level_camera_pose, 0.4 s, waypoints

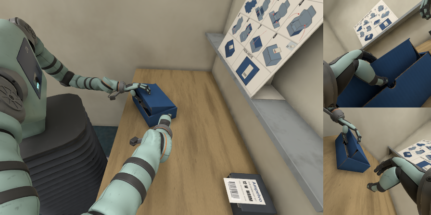R 30 452 367, 12 91 40, 26 -42 87, 36, tips 13 15 105, 18 64 106, 4 64 105. L -74 497 616, 70 70 -13, -71 67 -19, 47, tips 13 -10 105, 18 -69 105, 3 -70 105. Base. Camera 1405, 2 68 73, 100 -3 0
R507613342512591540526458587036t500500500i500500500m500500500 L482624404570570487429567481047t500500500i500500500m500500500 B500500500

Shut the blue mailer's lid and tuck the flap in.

R513614335520586547537449578035t500501500i500499500m500499500 L481624404559580488420555476034
